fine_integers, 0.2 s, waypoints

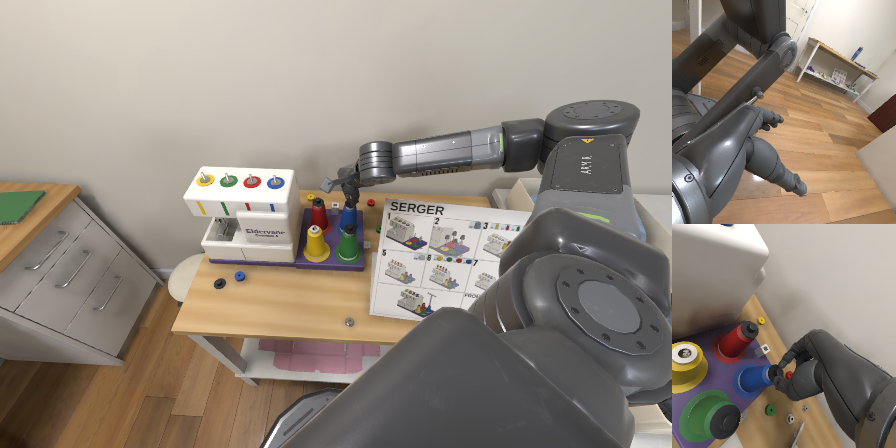R 448 -399 914, 0 -12 -99, 97 -23 3, 5, tips 14 32 124, 16 61 125, 6 45 63, -10 43 56, -22 41 51. L -83 334 539, -77 44 -47, 51 86 -3, 96, tips 15 12 123, 21 -106 124, 4 -106 125, -13 -107 122, -28 -104 102. Base. Head -37 49. Camera 59 -49 1419, 51 -40 -76, -61 -80 1
44814,-39920,91403,23885,18953,-1117,547,1399,3229,12385,1643,6074,12539,640,4478,6250,-1007,4342,5566,-2180,4141,5093,-8259,33403,53945,-5596,-19929,-3023,9600,1504,1198,12309,2111,-10566,12424,402,-10620,12530,-1256,-10690,12154,-2816,-10436,10223,0,0,0,-6499,8508

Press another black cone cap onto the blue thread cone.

44783,-39859,93061,23869,18981,-1114,1293,1450,2679,12384,1542,6677,12539,640,4378,6650,-1007,4192,5916,-2180,4091,5343,-8256,33405,53939,-5598,-19930,-3020,9600,1502,1198,12309,2112,-10565,12424,402,-10619,12530,-1256,-10691,12154,-2816,-10436,10223,11,-3,5,-6502,8508
